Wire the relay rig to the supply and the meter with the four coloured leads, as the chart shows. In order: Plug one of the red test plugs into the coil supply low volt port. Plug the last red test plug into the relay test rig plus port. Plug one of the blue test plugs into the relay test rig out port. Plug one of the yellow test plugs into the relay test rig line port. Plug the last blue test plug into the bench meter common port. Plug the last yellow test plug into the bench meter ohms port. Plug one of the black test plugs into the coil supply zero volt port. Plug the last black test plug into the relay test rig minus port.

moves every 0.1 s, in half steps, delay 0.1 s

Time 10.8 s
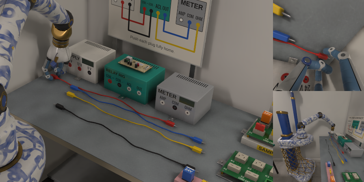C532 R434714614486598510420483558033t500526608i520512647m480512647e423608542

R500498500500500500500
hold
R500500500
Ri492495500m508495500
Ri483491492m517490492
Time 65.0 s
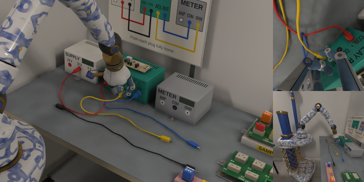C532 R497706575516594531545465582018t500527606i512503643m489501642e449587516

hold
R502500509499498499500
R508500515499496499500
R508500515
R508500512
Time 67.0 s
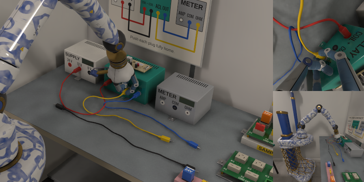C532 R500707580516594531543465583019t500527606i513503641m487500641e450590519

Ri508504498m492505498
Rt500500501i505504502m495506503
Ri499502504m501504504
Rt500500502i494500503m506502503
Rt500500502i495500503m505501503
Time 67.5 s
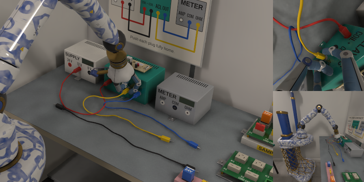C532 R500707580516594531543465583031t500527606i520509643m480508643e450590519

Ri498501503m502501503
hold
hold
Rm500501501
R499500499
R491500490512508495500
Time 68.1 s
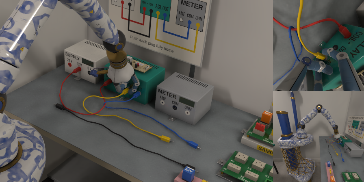C532 R500707580516594531543465583028t500527608i517510647m483510647e450590519

R484500479522514488500
R482500473523516487500
R483500478519514488500
R489498488512508492500
hold
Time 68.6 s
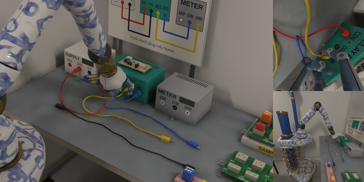C532 R496706575530585543548447570028t500527607i517510647m483510647e456585508

hold
hold
Ri492495500m509495500
Ri488493496m512493496
Ri487493495m513492495
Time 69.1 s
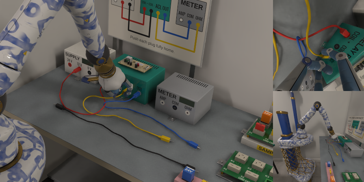C532 R496706575530585543548447570019t500527607i511506646m489506646e456585508

Ri490494495m510494495
Ri486493493m514493492
Rm515493492
Rt500500499m514494492
Rt500500498i487496493
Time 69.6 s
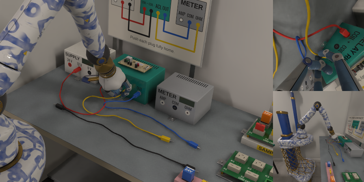C532 R496706575530585543548447570013t500527607i508502645m492502645e456585508

Ri487497493m514496492
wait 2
R503500503
R507500507
R510498515
R513498521
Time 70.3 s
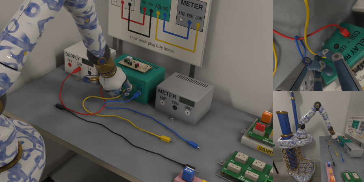C532 R497706576530585543548448570013t500527606i508499644m492499644e456586509

R516496524
R518494527t500500499i487504496m514504495
R522494528501502499500i488508497m513508496
R524494530i487507497m513507496
R521496530t500500501
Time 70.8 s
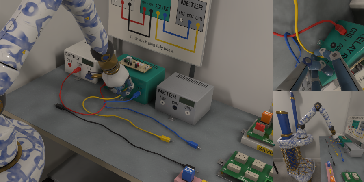C532 R500705580529586543549448570019t500527605i508490641m492490640e453587513

R518498527
Rt500500502
hold
hold
R511502512
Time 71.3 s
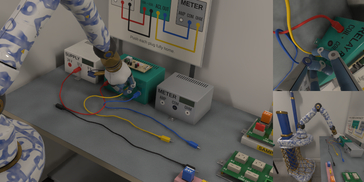C532 R501705581529586542549449570025t500527607i507485638m492485638e453587514

R505502506
R499502499
R495502491
R492504488
R490502485
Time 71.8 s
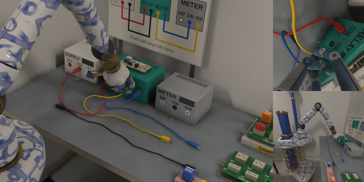C532 R499705579530585543549448570016t500527607i507493642m492493642e454586511

R491502487m514503494
R492502488i487499493m514499492
R495500491t500500501i486496492m515496491
Ri486494491m515494491
hold
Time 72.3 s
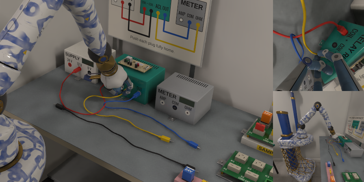C532 R498705577530585543549447570012t500527608i507501645m492500644e455585509

Rt500500498
Ri505503499m494505501
Ri508505500m493506500
Ri508505499m493506499
Ri508506500m492506500
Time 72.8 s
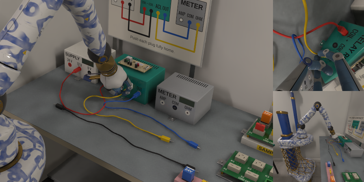C532 R497705576530585543549447570018t500527606i512503644m489502644e455585509

Ri508507502m490508503
Rt500500501i505505502m493507503
Rt500500502i503503502m497504502
Rm500502501
Ri500501501
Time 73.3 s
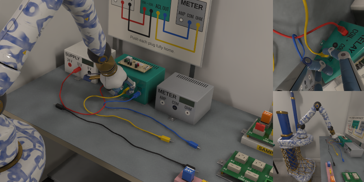C532 R497705576530585543549447570033t500527608i520511646m480511646e455585509

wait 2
R496484493
R495466480500502500500
R512456460497516503500
R534458442494532505500
R553470439492548509500
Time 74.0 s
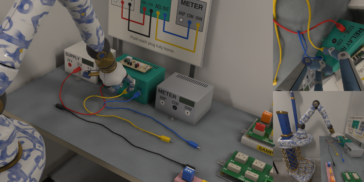C532 R499698570532586540555449566033t500527608i520511647m480511646e447579507

R564484440491558511500
R573492443491564511500e439536582
R575494443491564511500e459550580
R577494445494564511500e483556568
R577496442494564511500
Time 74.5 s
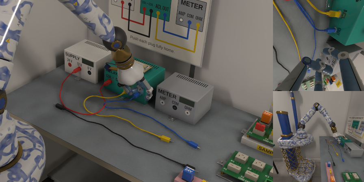C532 R517695553537592514587461530033t500527608i520511647m480511646e436587524

R577496442497564511500
R578498441498562513500
R578500441501562513500
R580504442504562513500
R578514444505562512500
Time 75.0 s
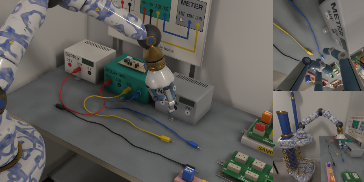C532 R538695537526596494593473475033t500527608i520511647m480511646e450604530

R574528445505560512500
R556546458505550509500
R540556470505536506500
R522548483504518502500
R510536491
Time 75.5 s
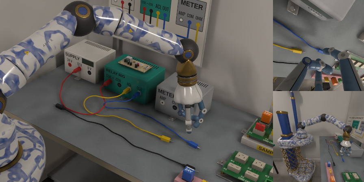C532 R553706525513599489575483436033t500527608i520511647m480511646e469620526

R501518499
R500506500
hold
hold
R495508494500502500500e495506507
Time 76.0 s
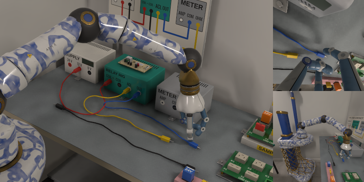C532 R554709525513599489575483436033t500527608i520511647m480511646e469621525

R492516488
R494518490
R496518496
R499512499
hold
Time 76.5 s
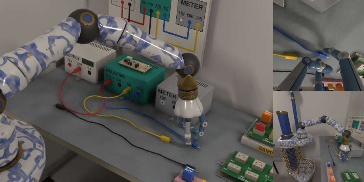C532 R553714523513599489574483435033t500527608i520511647m480511646e469622527

hold
hold
Ri492496500m508495500
Ri484491492m517490491
Ri483490491m517490491
Ri484491490m516491490
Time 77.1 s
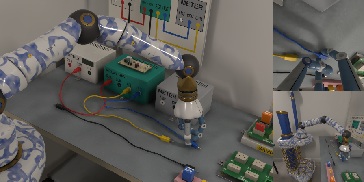C532 R553714523513599489574483435020t500527608i513506644m488505644e469622527

Ri482494489m518494489
Ri481497489m518497489
Ri482499490
hold
hold
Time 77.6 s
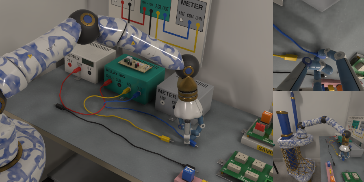C532 R553714523513599489574483435018t500527608i511501642m488501642e469622527

Rt500500498
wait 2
R500490500
R500476500500498500500
R497460500499484499500
R493450501497468497500
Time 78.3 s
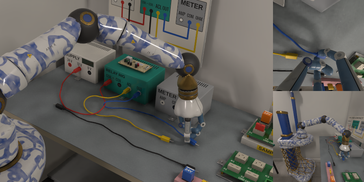C532 R553710523513598489575483437018t500527606i511501642m488501642e468619526

R487448506497452497500
R481452512497442497500
R473460518499438496500
R469468525499438496500e462444491
R464480529499438496500
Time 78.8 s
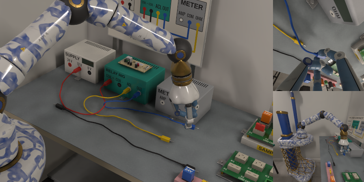C532 R548698526522598496595478480018t500527606i511501642m488501642e459603524

R463490533499438496500
R464496532499438496500
R466500533502436496500
R468506536502436496500
R472510535502438496500
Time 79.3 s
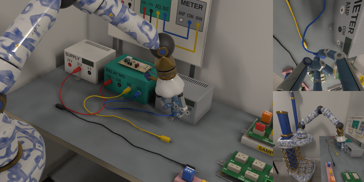C532 R538696536525596510589473537018t500527606i511501642m488501642e455591517

R479518537503438497500
R488526538504438499500e531502475
R498532531504450499500e535516485
R506532524504464499500
R509524516501480499500
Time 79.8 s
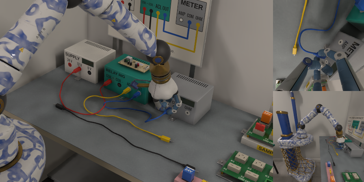C532 R535703545519595524558469575018t500527606i511501642m488501642e463593512

R506518510
R503510506
R501502501
hold
hold
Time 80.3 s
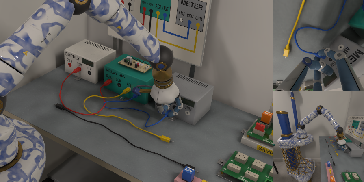C532 R536706547518595526554469578018t500527606i511501642m488501642e464595513

R505498506
R509498510503502500500
R508498512
R508498512
R509500513
